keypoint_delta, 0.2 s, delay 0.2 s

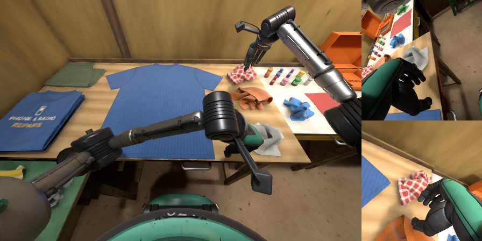R 314 308 555, 0 100 1, 38 -1 92, 36, tips 15 21 124, 21 72 125, 4 72 125, -12 73 122, -27 75 110. L 166 348 140, 0 100 1, -96 0 -29, 36, tips 15 -21 124, 21 -72 125, 4 -72 125, -12 -73 122, -27 -75 109. Base. Head 0 46. Camera 1281, 0 80 60, 100 0 0

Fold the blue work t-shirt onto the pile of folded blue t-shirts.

R499500509497500494504501500t500500500i500500500m500500500r500500500l500500500 L523502490495499498505500496t500500500i500500500m500501500r500500500l500500500 B500500500 E500500
